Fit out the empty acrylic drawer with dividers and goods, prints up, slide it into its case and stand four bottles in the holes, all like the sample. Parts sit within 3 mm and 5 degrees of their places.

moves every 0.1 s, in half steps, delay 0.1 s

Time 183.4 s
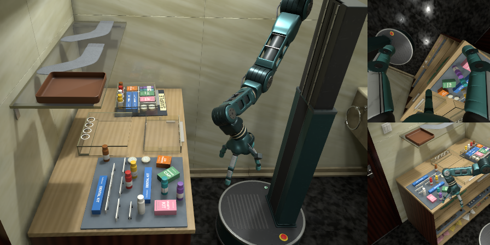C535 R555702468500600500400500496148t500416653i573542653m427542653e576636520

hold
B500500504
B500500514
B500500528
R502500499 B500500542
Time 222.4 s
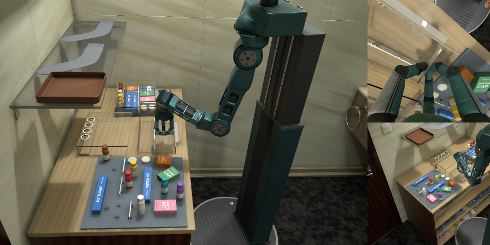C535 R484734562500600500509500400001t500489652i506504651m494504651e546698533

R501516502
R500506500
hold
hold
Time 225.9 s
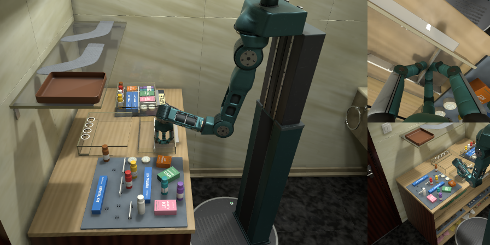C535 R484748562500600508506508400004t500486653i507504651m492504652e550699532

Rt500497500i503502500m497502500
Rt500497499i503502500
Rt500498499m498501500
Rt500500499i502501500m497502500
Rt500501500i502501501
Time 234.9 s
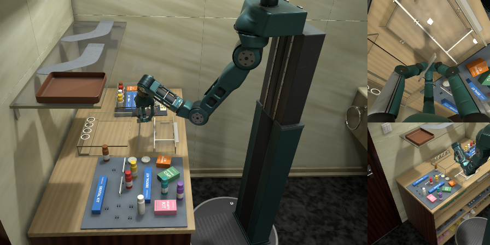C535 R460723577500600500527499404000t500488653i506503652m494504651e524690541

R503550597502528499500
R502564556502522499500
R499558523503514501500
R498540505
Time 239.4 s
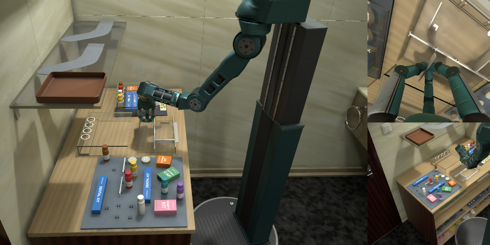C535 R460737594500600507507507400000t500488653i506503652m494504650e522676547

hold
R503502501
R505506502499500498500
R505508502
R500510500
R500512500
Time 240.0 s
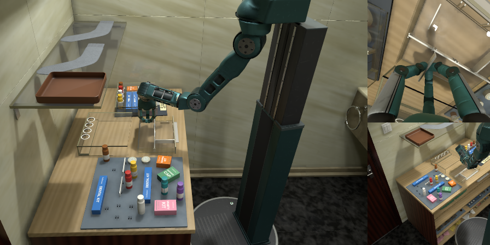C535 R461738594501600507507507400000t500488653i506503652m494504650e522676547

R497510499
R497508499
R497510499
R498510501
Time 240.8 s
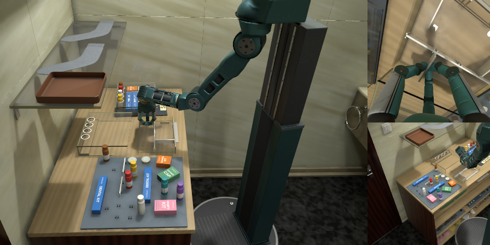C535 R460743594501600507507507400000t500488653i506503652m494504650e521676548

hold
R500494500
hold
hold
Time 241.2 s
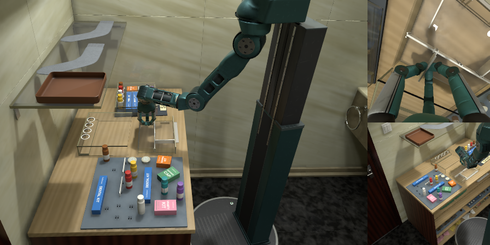C535 R460742594501600507507507400000t500488653i506503652m494503650e521676547

hold
R499480498
R499462498
R500468500
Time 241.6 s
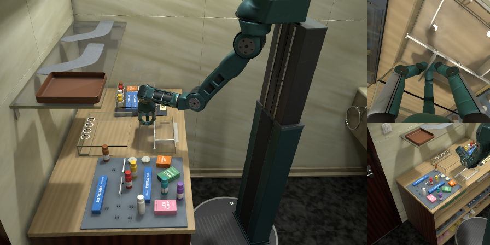C535 R460741594501600507507507400000t500488653i506503652m494503650e521676547

hold
hold
hold
hold
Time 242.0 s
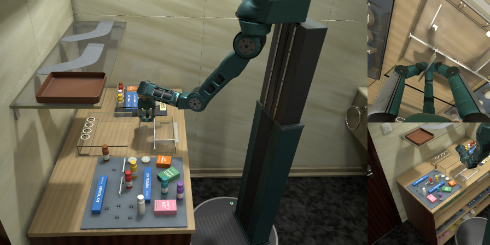C535 R461737594501600507507507400000t500488653i506503652m494503650e522676547

hold
R501502497
R501506497502500499500
R501510497501498497500
R500510500
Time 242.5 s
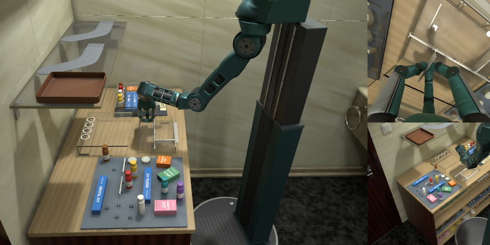C535 R461738594501600507507507400000t500488653i506503652m494503650e522676547

R500510500500500500500
R500510500
R497510499
R497510499
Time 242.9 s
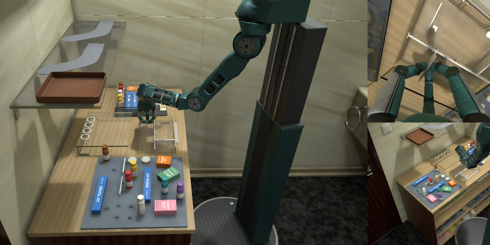C535 R461740594502600507507507401000t500488653i506503652m494503650e521676547

R497510499
R500512500
R500510500
R500500500
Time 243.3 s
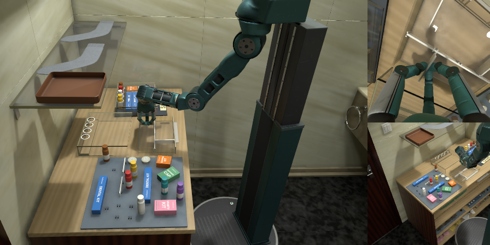C535 R460742594502600508507507401000t500488653i506503652m494503650e521675547

hold
hold
hold
hold
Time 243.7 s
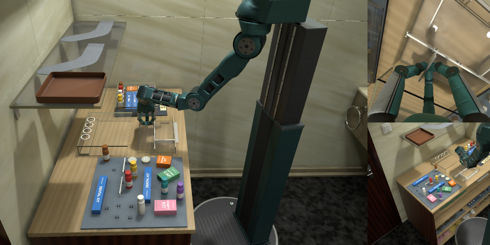C535 R460742594502600508507507401000t500488653i506503652m494503650e521676547

hold
R500498500
R500482500
R500466500
R502472499
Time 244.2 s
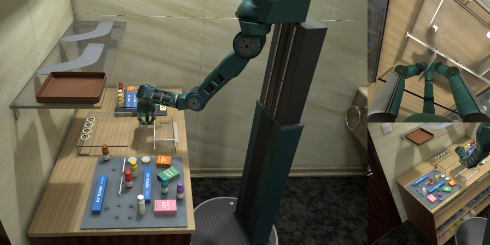C535 R460741594502600508507507401000t500488653i506503652m494503650e521676547

hold
hold
hold
R499500503
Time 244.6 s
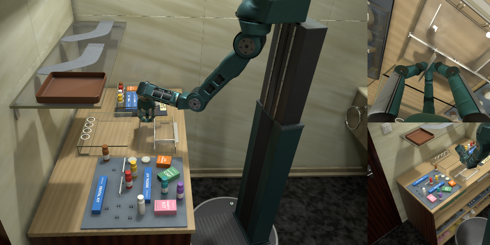C535 R460737593502600508507507401000t500488653i506503652m494503650e521676547

R503502505499500498500
R505506504
R504508503
R502512499
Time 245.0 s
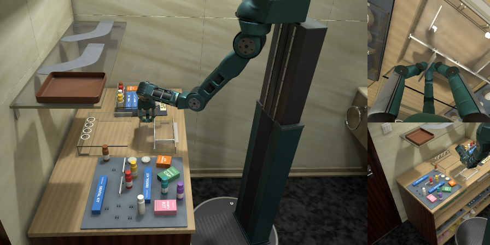C535 R461738594503600507507507401000t500488653i506503652m494503650e521676547

R500512500
R497510499
R496508500
R497510499
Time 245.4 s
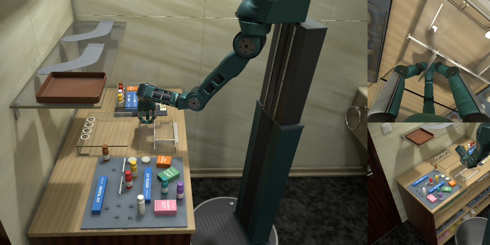C535 R461740594503600507507507401000t500488653i506503652m494503650e521676548

R500512500
R502512499
R502512499
R502512499
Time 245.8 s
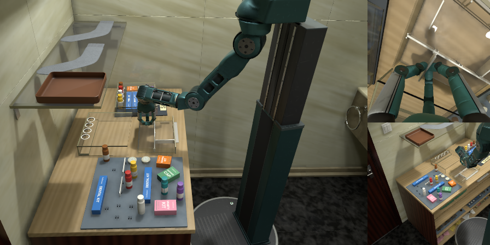C535 R460743594503600507507507401000t500488653i506503652m494504650e520675548

R500512500
R500512500
R500510500
R500510500
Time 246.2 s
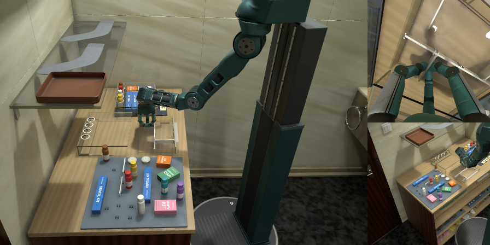C535 R461745594503600507507507400000t500488653i506503652m494503650e520675548

R500512500
hold
hold
hold
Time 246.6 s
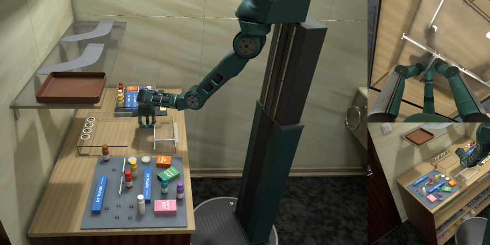C535 R461747594503600507507507400000t500488653i506503652m494503650e519674548

R502500499t500511494i488493492m511494493
Rt500503499i497498499m503498499
Rt500499500i501500500m499500500
R500500500t500499500i501501500m499501500
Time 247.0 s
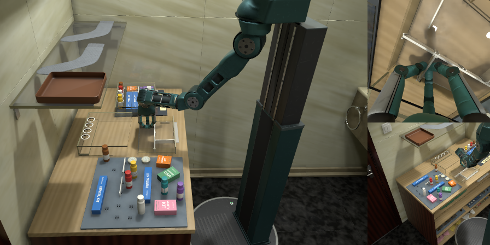C535 R461747594503600507507507401002t500487653i507504652m493504651e520675548

Rt500499499i502501499m498501499
Rt500498499i502501499
Rt500497500i503502500m497502500
Rt500498500
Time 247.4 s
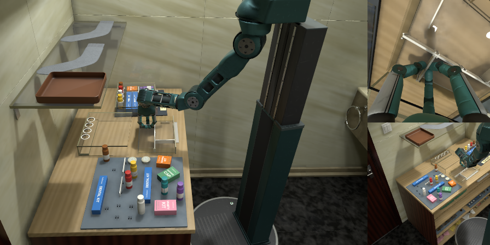C535 R461747594503600507507507401007t500484653i509505651m491505650e520675548

Rt500499500i504502501
Rt500501499m498501501
Rm497501501
Rt500501500i502501500
Rm498501501
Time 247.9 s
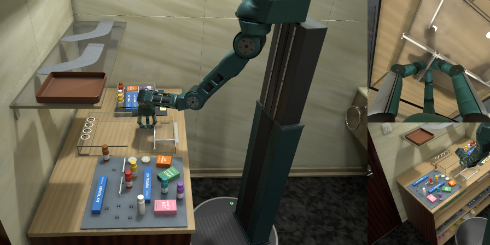C535 R461747594503600507507507401013t500484652i513507652m488507651e519675548

R500498500
R500488500
R500476500t500496500i504502500m496502500
R501460497t500490500i508505500m491505500
R500444491500496500500t500485500i513507500m487508500
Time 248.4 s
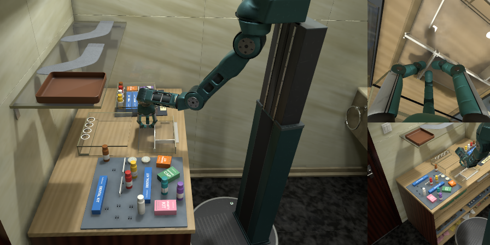C535 R460745594503600507507507401017t500483652i515508652m486508652e520675548

R495428475499484498500t500483500i515509500m485509500
R491426455496468497500t500487500i512507500m488507500
R487444436495452498500
R485468424493440499500
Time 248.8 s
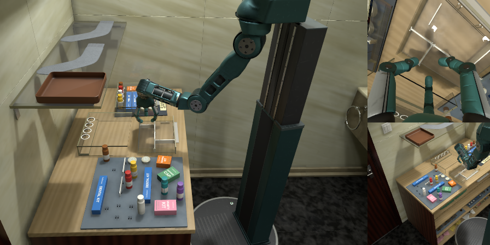C535 R460731589502600507519506402053t500465653i530517652m471517652e523677545

R485488419493434499500
R484500422493436499500
R485508428494444501500
R488512441496456500500
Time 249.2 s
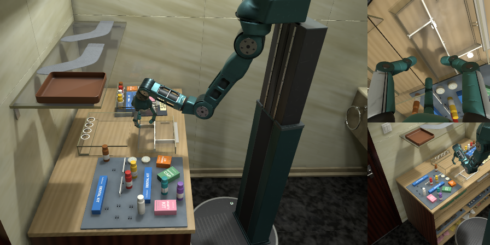C535 R456727573501600503560502420059t500462652i533519652m467519652e529681540

R492514461496472500500
R496512480498486501500
R499508494498494501500
hold
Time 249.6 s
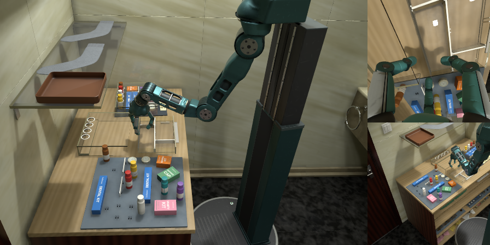C535 R455729564500600501576500436059t500462652i533519652m467519652e532682537

R500500500
hold
B498500500
B488500500
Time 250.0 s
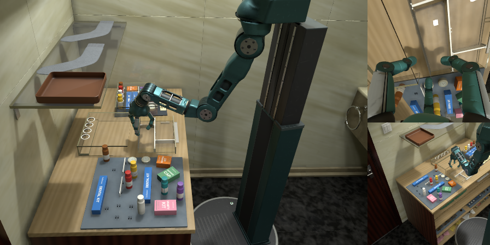C535 R455730563500600500577500436059t500462652i533519652m467519652e532683537

B472500500
B457500500
B451500500
R511494503 B454500501
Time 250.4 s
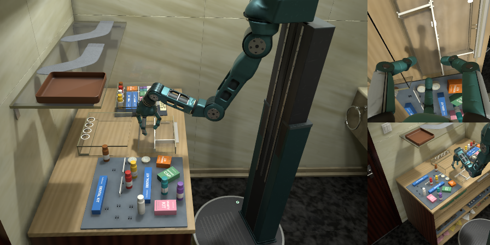C535 R466730567500600500577500436059t500462652i533519652m467519652e541683540

B466500501
B484500500
B505500499
B525500497
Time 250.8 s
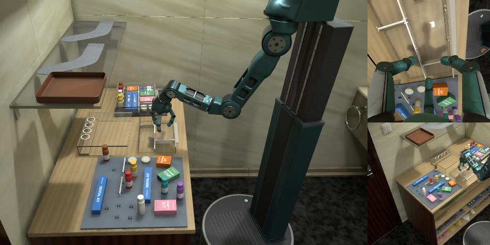C535 R480729570499600500577501436059t500462652i533519652m467519652e556683544

B540500494
B549499492
B550499492
B543500494
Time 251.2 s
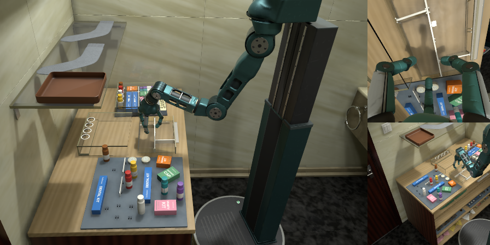C535 R463730568500600500576500435059t500462652i533519652m467519652e542683541

B529500497
hold
hold
hold
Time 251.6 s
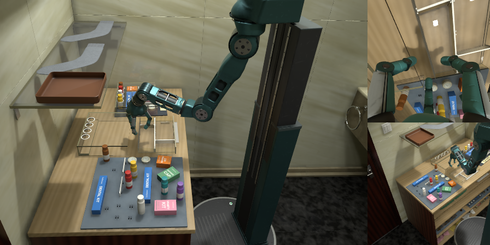C535 R452731566501600500575500434059t500462652i533519652m467519652e529683538

hold
hold
hold
hold
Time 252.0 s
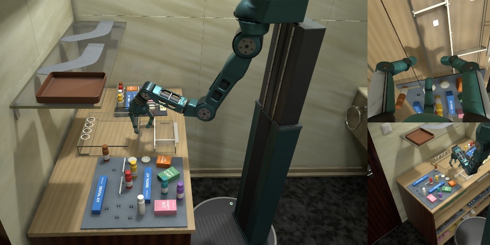C535 R453730566500600500575500434059t500462652i533519652m467519652e530683538

hold
hold
hold
R499500498
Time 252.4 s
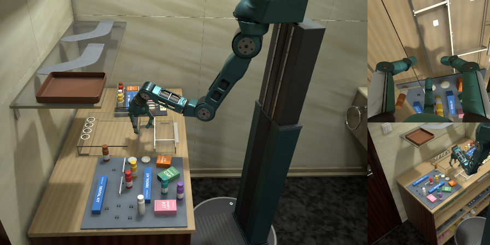C535 R454730566500600500575500434059t500462652i533519652m467519652e530683538

R496496489500498500500
R493490474500496500500
R489488447500490500500
R484490422500482500500
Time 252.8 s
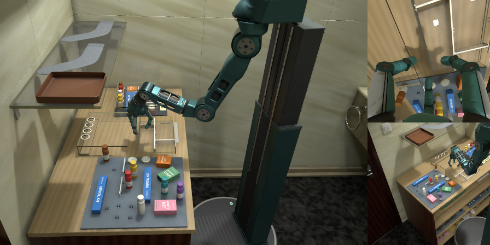C535 R452729563500600500577500436059t500462652i533519652m467519652e530683538

R478496402500476500500
R474502395500474500500
R473510394500474500500
R477520401499474498500
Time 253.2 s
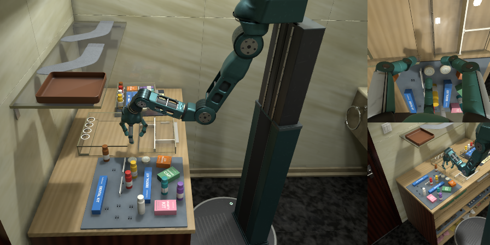C535 R448728542500600501587501450059t500462652i533519652m467519652e528682532

R482536423497478499500
R488544449498484501500
R494540473498490501500
R497526490
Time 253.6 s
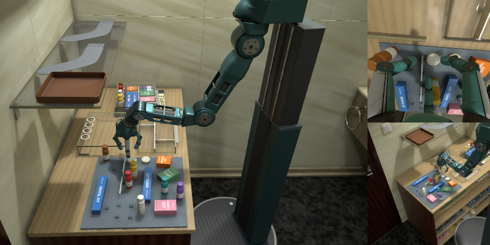C535 R445736528500600500593500463059t500462652i533519652m467519652e526682527

R500512500
R501504502
hold
hold
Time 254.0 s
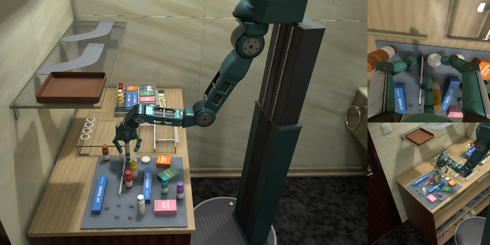C535 R444738527500600500593500464059t500462652i533519652m467519652e526682527

R500516504
R499532510500498500500
R500538509
R499536503
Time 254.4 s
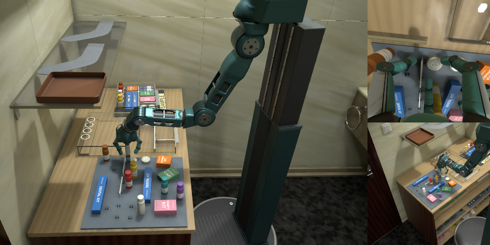C535 R444742529500600500593500464059t500462652i533519652m467519652e527682527

R500528500
R500520500
R500510500501500502500
hold
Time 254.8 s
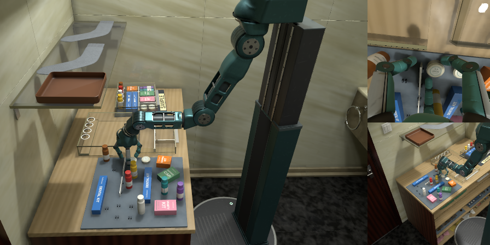C535 R444748529500600500594500465059t500462652i533519652m467519652e526681528

hold
Rt500503500i498499500m502499500
Rt500505500i496498500m504498500
Rt500505500
Rt500505500i496498500m504498500
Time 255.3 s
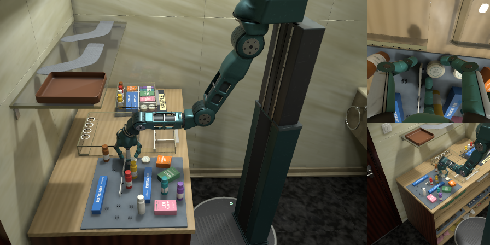C535 R444748529500600500593500465055t500465652i531518652m469518652e526682527

Rt500505500i496498500m504498500
Ri496498500
Rt500501500i499499500m501499500
Rt500503498i495497498m505497498
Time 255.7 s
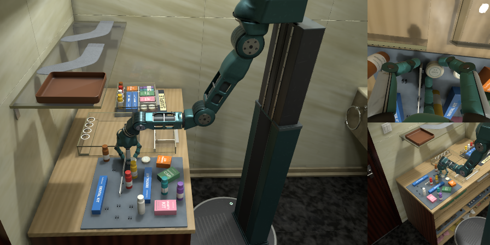C535 R444748529500600500593500465046t500471652i528516653m472516652e526682527

Rt500504499i493496498m506496498
Rt500505499i492496498m508496498
Ri493496498
hold
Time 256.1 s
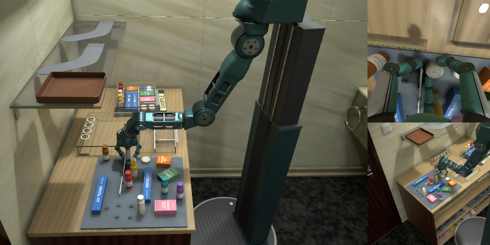C535 R444748529500600500593500465042t500475651i527515652m473516652e526682527

hold
Rt500495501i498499500m503498500
Rt500494502i497498500
Rt500496501m504498500
Rm505497500
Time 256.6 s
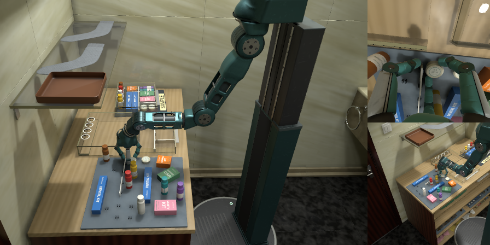C535 R444748529500600500593500465045t500471653i527516653m473516653e526682527

R500498500i495497499m505497499
R500490500m506497499
R503478501i494496498
R506458503m506496498
R513442511500504500500i493496498m507496498
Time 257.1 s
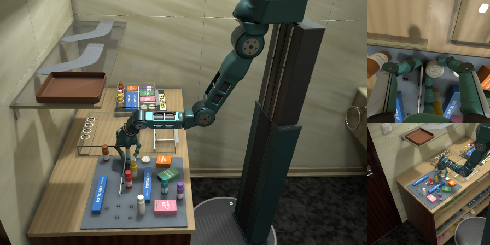C535 R444746529500600500593500464045t500471652i527516653m473516654e527682528

R534436529500520500500i493496498m507496497
R556444547499540498500i492496498m508496497
R563464552499560498500
R558480550502570499500i491495497m508495497
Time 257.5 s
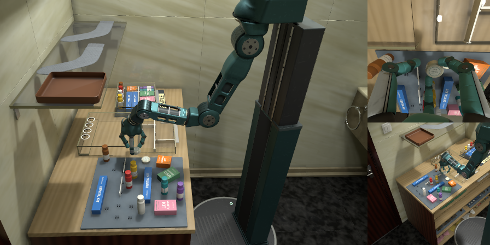C535 R451734534499600500588500452044t500471652i527516653m473515653e532684529

R553492546502574499500
R549498544499576498500i490494497m509495497
R548502542499576498500
R549502544502574499500i490494496m509495496
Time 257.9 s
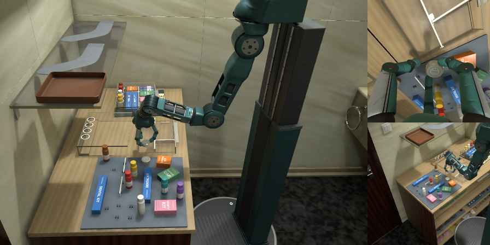C535 R463731544499600499552500415044t500471652i527516653m473515653e537685530

R552504544502574499500i489494496m510494496
R554508543499572498500
R551514543499564498500
R545518539501554497500i489493496m511494496
